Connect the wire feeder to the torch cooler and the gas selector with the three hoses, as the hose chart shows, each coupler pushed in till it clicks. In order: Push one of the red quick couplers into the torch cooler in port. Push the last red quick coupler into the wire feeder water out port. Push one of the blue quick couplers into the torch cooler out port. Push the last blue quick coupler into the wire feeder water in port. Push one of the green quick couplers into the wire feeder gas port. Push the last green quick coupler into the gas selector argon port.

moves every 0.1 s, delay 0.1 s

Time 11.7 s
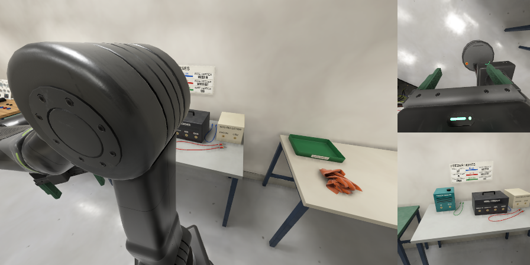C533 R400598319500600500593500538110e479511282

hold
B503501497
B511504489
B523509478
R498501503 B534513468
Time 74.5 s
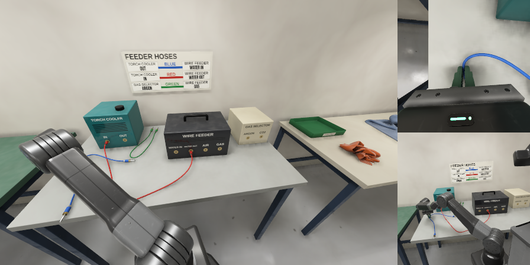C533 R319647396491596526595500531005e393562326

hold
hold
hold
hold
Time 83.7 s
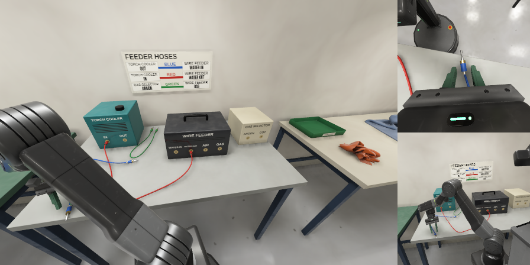C533 R357642328518591462409500458034e410535308

R502510497500499501500
R502506497
R502503498
R501501499
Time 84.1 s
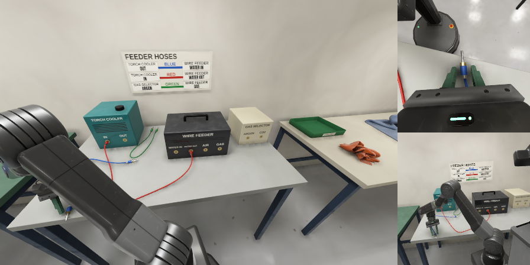C533 R358647326519590462411500455034e408536308

hold
R501500500500500500466
hold
hold
hold
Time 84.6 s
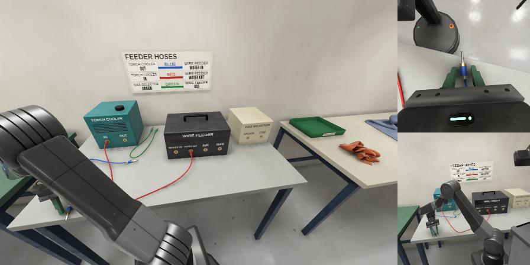C533 R358647326519590462411500455026e408537308

R501500499
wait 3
R501496500
R500490501
R499479503
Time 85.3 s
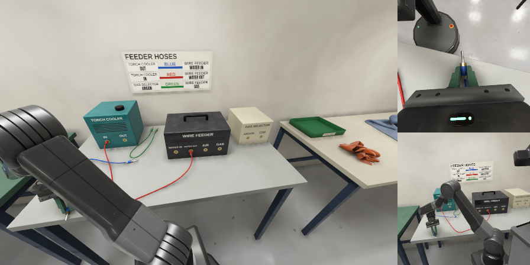C533 R358647326519590462411500455015e408536308

R499470505
R498467505
R498469505
R499476504
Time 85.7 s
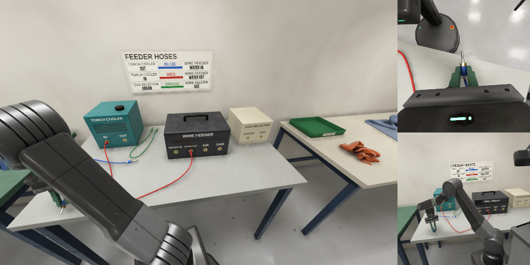C533 R357636328519591462410500455015e412533307

R500485502
hold
hold
R501499500
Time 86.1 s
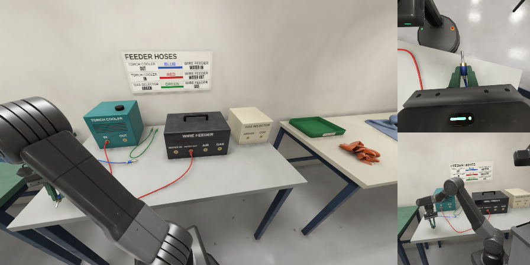C533 R356629330519590462411500455015e414532307

hold
R501498500
R501495500501503500500
R499491502501507500500
R497484505500513500500
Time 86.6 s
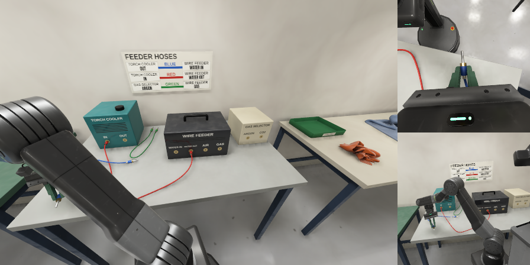C533 R356628330518591462410500457015e415532307

R496477508500520500500
R495470509500526500500
R493465511500530501500
R492464513500532501500
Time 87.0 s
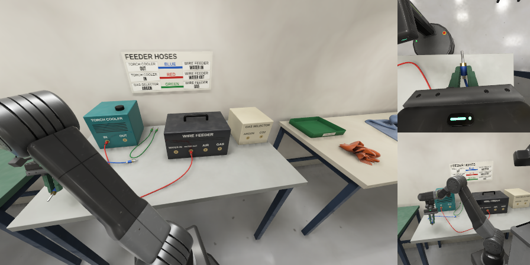C533 R354619333507591458401501485015e420528308

R492464514500532500500
R492464515500532500500
R493464516500532500500
R494465518500532500500
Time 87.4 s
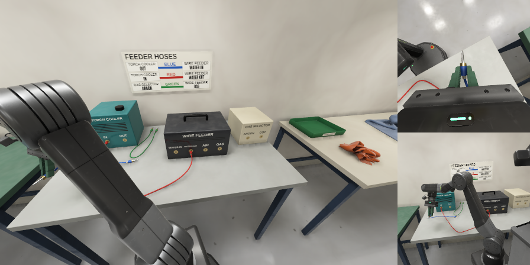C533 R350603339486591460406500533015e429524307

R494466520500532500500
R495468523500532500500
R496468525501532500500
R497472528501532500500
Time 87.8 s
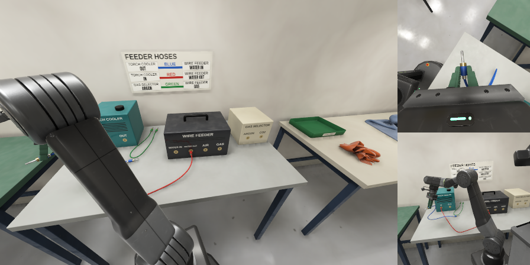C533 R346588349469591471432501574015e435520306

R498476532500532500500
R501485537500532500500
R504494539501532500500
R506503539501533500500
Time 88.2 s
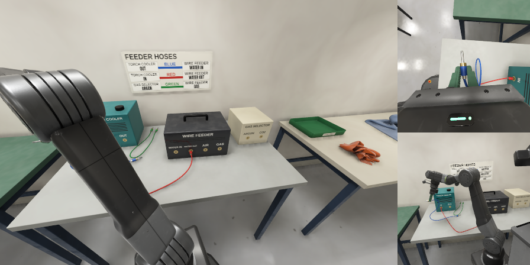C533 R345579363460591489475501597015e438519306

R508510538500533500500
R509516537500532500500
R511519535501532500500
R512521533501532500500
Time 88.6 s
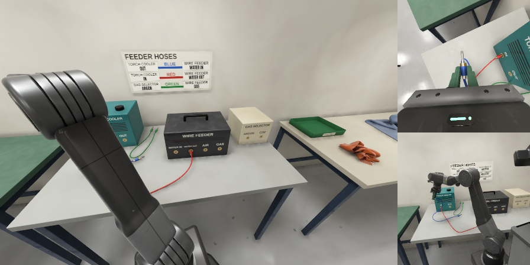C533 R348582380460591509524501597015e437520309

R512523531500532500500
R512525530500532499500
R513526528500532499500
R513527526501533500500
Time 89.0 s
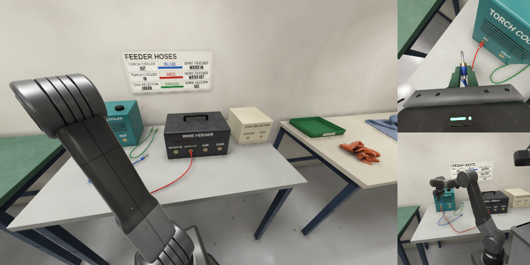C533 R353593394469591527567501574015e434522312

R514527525501532500500
R513524522500528500500
R511521518500524500500
R508515511500518500500
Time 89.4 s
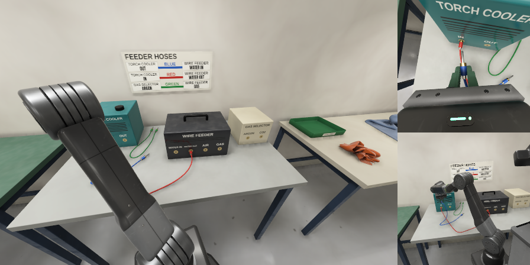C533 R359605405485591538593500536015e428527318

R505509506500512500500
R504505504500507500500
R503502502500503500500
R502501501501502500500
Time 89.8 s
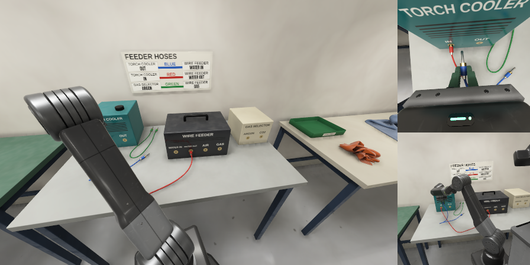C533 R361610409494591540599500516015e425530321

R502500500
hold
R501500500
hold
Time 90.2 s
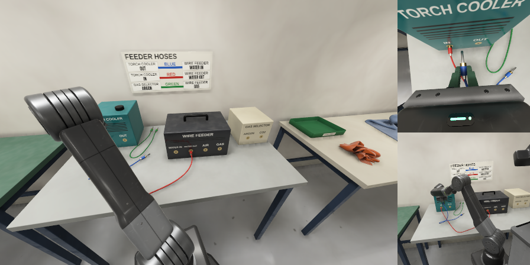C533 R361610410494591541599500514015e424530321

hold
hold
hold
hold
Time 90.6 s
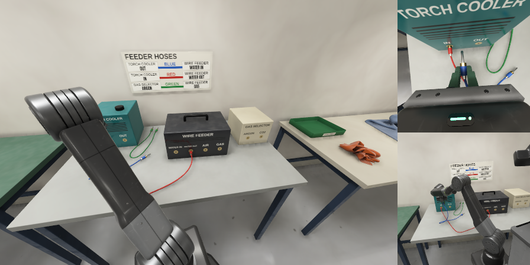C533 R361611410494591541599500514015e424531321

hold
hold
hold
hold
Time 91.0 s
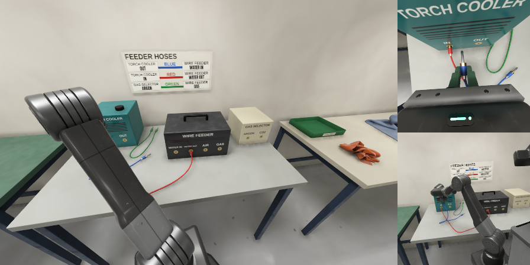C533 R361611410494591541599500514015e424531321

hold
hold
hold
hold
hold
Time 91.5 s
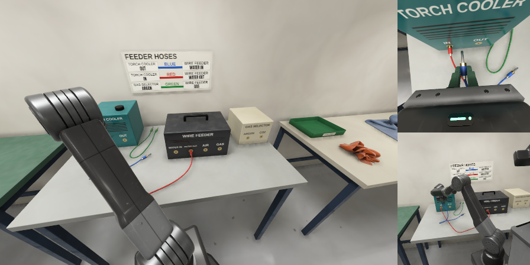C533 R361611410494591541599500514015e424531321

hold
R505504501
R509511503
R514519506
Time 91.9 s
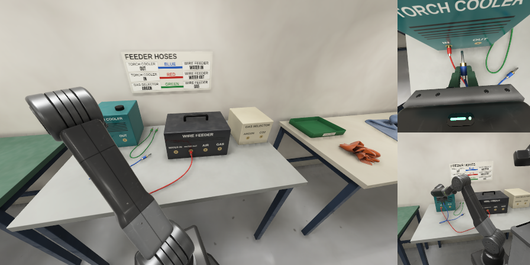C533 R362612411494591541599500514015e424531321

R518526508499500500500
R520529510
R519529510
R519528509
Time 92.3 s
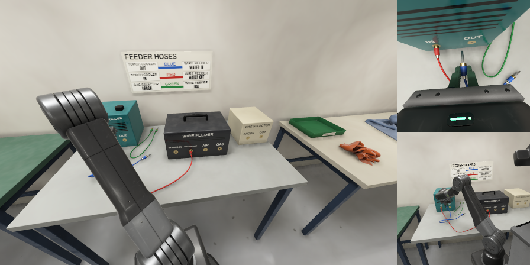C533 R369624414494591540599500514015e425532325

R518526509
R512517511
R504507513
R500501512
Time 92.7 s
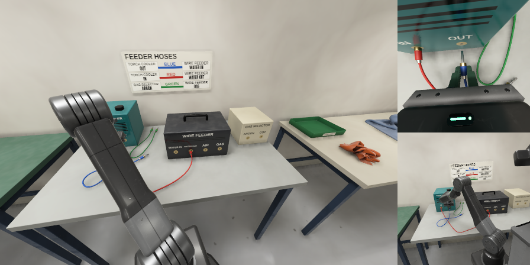C533 R375634419494591540599500514015e425534329

R500500510
R500499509
R499498507
R500499504
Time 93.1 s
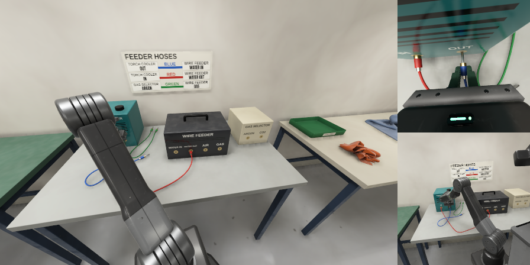C533 R375634424494591540599500514015e424537333

hold
R502499500
hold
hold
R501499502
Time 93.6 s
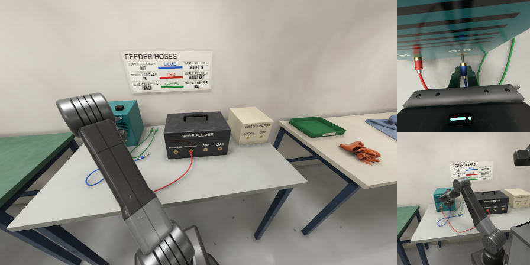C533 R374634425494591540599500515015e424537333

R501499506
R500499509
R500499511501501500500
R500499512
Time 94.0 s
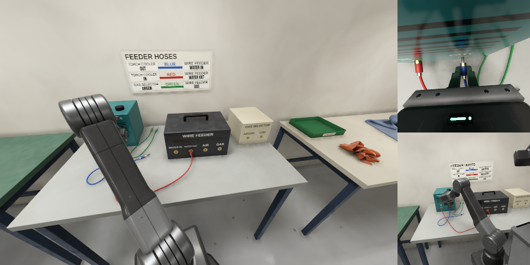C533 R374634427494592540599500514015e423539335

R500499513
R499499515502500501500
R500499514
R500499510
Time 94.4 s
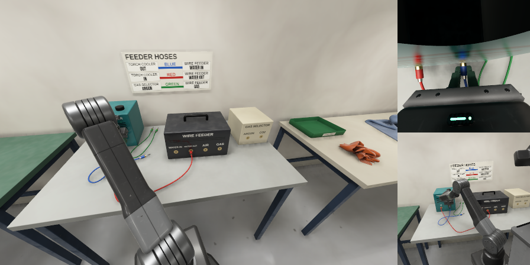C533 R374634431495591540599500514015e422541337

hold
hold
R501499506
R501499503501500500500
R502499500
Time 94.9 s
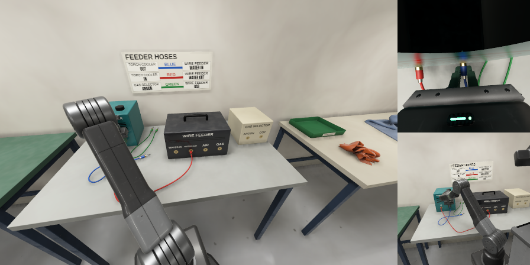C533 R374634431494591540599500514015e422541338

R503499498
R503499498500501500500
hold
hold
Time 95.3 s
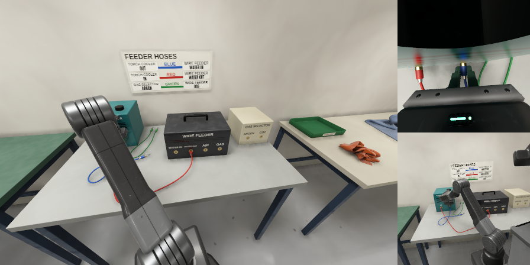C533 R374634430494591541599500514015e422540336

R503499498499500500519
hold
R503499498500501500500
hold
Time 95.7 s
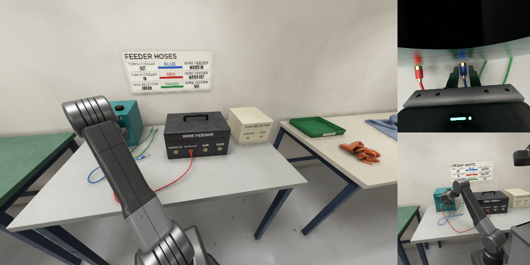C533 R374634430494591540599500514033e423540336

hold
hold
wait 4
R500499499
hold
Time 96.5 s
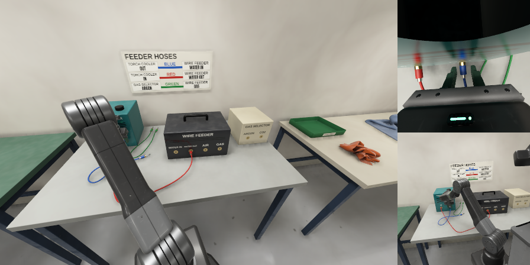C533 R374634429494591540599500514034e422540336

hold
hold
R502493497
R503486494
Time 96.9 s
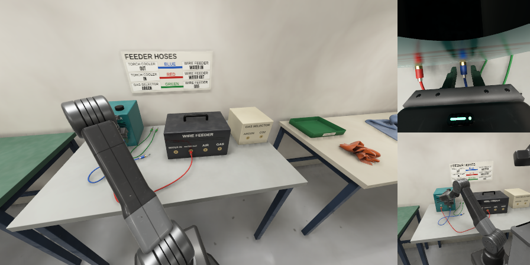C533 R374634429494591540599500514034e422540336

R505477490500501500500
R508473486500502500500
R514479484500507500500
R520489483500513500500
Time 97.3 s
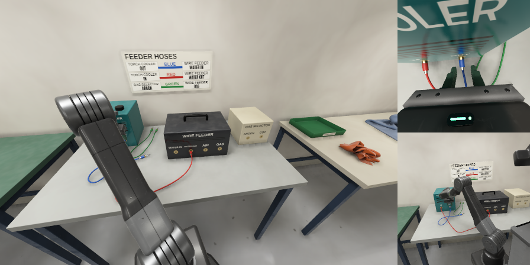C533 R376624425495591541599500511034e426535332

R520497485500516500500
R519500487501518500500
R518502489501519500500
R517504489500519500500
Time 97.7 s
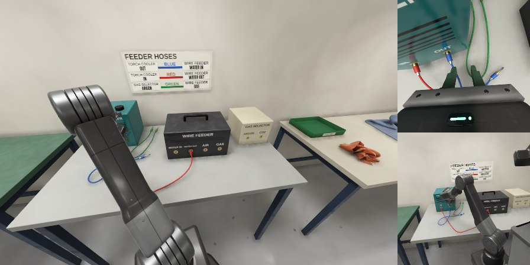C533 R384623418506591541599500486034e429531327

R517505489500518499500
R517505489501518499500
R518505489501518500500
R518505489500518500500
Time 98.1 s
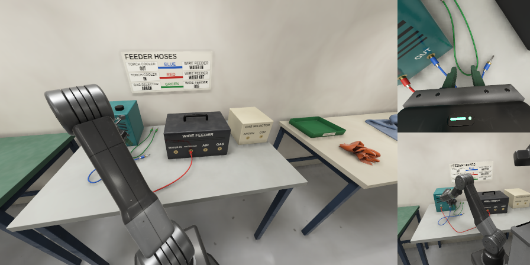C533 R391626414518591539591500459034e429530326

R517505490500519499500
R517506490501519499500
R517506489501518500500
R516505489500518500500
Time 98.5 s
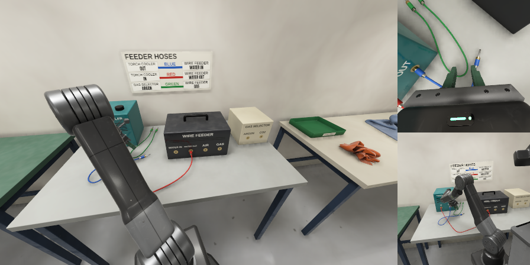C533 R399629409528590533576500435034e429530326

R515505490500517500500
R513505491500514499500
R510503493500510499500
R507502496500507500500
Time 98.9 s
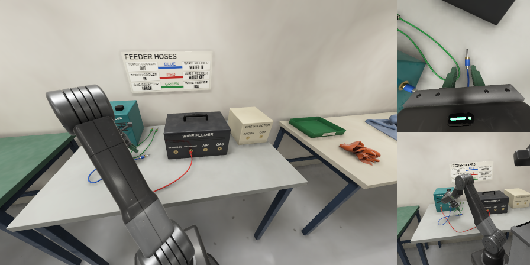C533 R404631405536590525558500419034e429530326

R504501497500504500500
R503500498500502500500
hold
R502500499500501500500
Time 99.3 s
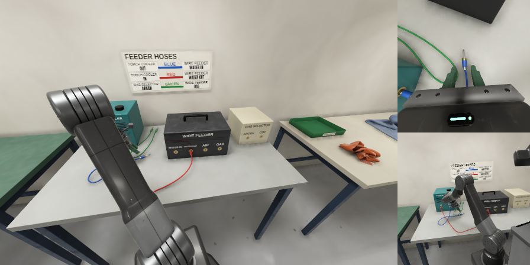C533 R406632404537590524554500416034e429531327

hold
hold
hold
R502504500
R504511501500500501500
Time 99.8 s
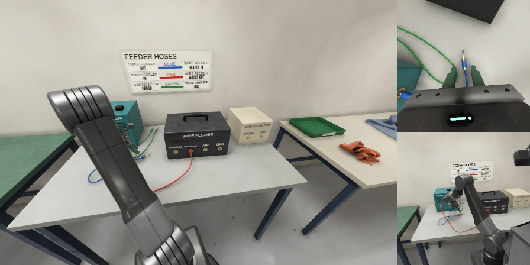C533 R406632404537590523553500415034e429531327

R507519503499501502500
R508524503499501502500
R507523503499500502500
R506519502
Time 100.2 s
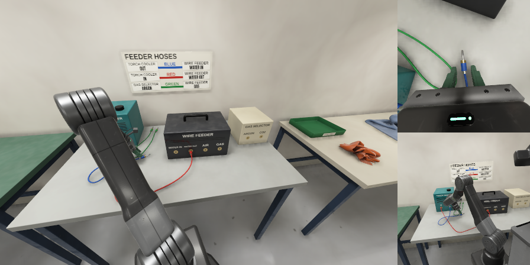C533 R408641405536591522552500415034e428533330

R505514501
R503509500
R502506500
R501503500
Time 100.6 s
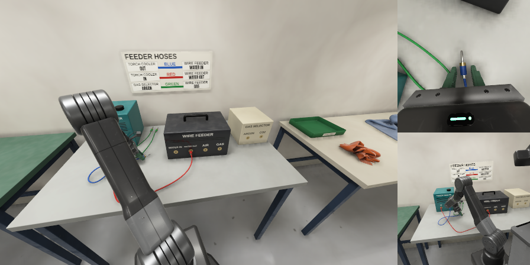C533 R410647406535591521553500415034e427535333

R501501500
R501501500500500500466
hold
hold
hold
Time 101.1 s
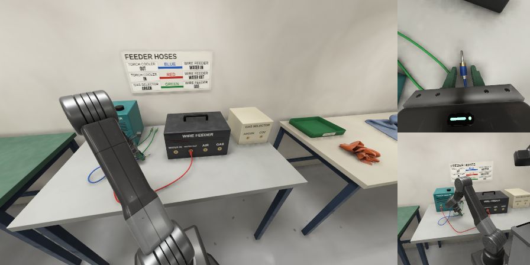C533 R410647406535591522553500415026e426536333

hold
hold
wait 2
R501496499
R500490499
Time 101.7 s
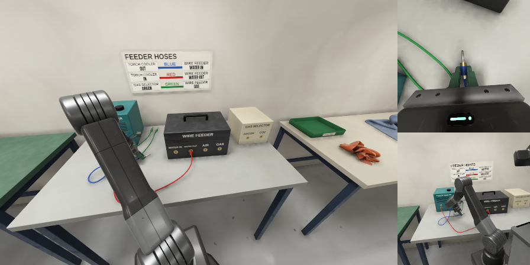C533 R410647406535591522553500415015e426536333

R498479497
R496471496
R495467496
R496469496
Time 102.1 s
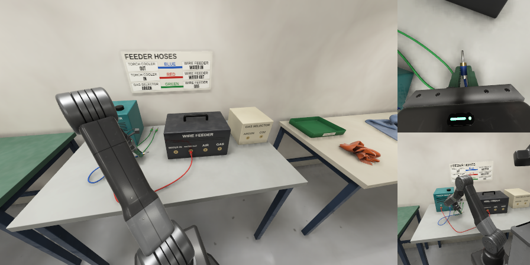C533 R409639405535591522553500415015e429532330

R497476497
R499486498
R500493499
hold
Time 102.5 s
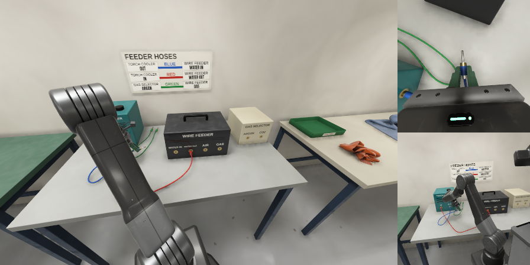C533 R407629404535591522553500415015e431529326

hold
hold
R503497497500498500500
R505494494500496500500
R509489490500492500500
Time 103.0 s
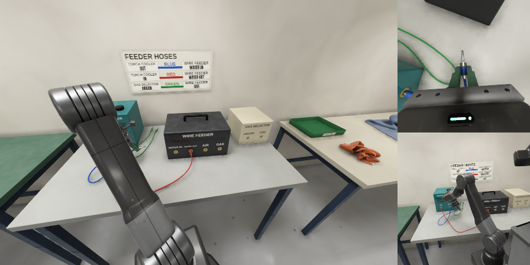C533 R407629404535591522554500416015e432529325

R513486486500488500500
R516483482500485501500
R518481481500483500500
R519481480500482500500
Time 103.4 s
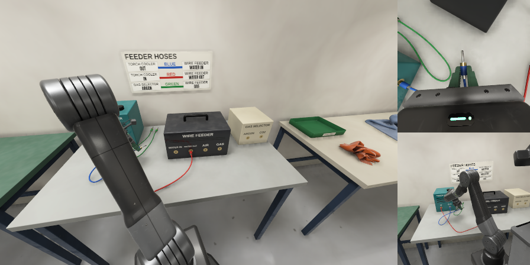C533 R412623398530591527567500426015e439522317

R520483480499483500500
R522484480499483500500
R522485480499482500500
R523488480500482500500
